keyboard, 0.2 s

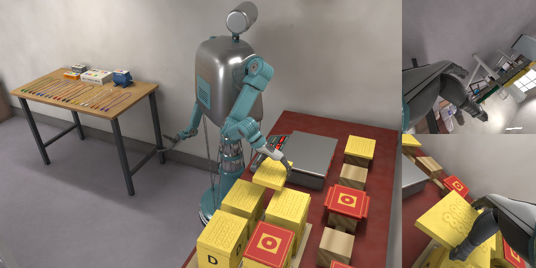R 240 897 1080, 2 100 -1, 88 -3 -48, 96, tips 15 -18 119, 21 111 121, 4 111 123. L -335 1194 1766, -85 -39 -35, 35 -92 17, 96, tips 15 12 123, 21 -106 124, 4 -106 125. Base. Camera 1933, -4 54 84, 100 7 0

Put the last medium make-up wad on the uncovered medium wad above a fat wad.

R> a44 f2 s16
